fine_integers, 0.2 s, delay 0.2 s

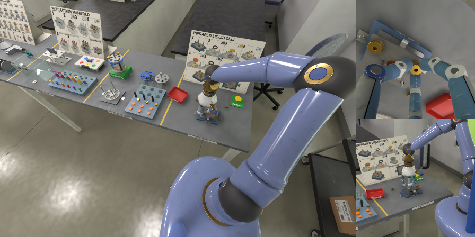R 467 107 69, -1 0 -100, 10 99 0, 13, tips 0 -14 146, 12 8 146, -14 7 146. Base. Camera 8 164 703, 52 10 -85, 18 -98 0
46704,10674,6904,-1598,-31288,-60,1336,0,-1361,14634,1249,758,14607,-1405,729,14648,0,0,0

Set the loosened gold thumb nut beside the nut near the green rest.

46616,10744,7303,4230,-31038,-115,0,0,-346,14125,49,-42,13907,95,129,13848,18,15,2
